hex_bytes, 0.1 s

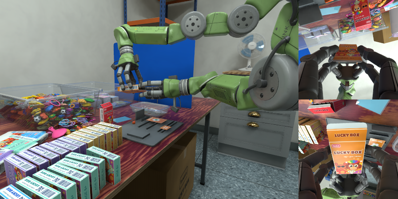R -72 106 760, 17 90 -40, 46 28 84, 59, tips 18 -38 146, 18 37 146, -18 37 146, -18 -37 147. L -14 115 724, -89 17 43, -46 -29 -84, 37, tips 19 26 147, 18 -27 147, -18 -29 147, -18 30 148. Base. Camera 269, 0 20 98, 100 -1 0

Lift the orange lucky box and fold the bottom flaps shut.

800800800800800800A778008008008008008008008008008008008008077FB7FF800800800BA68007D97F380083E7F38008327F58007C27F7800800800
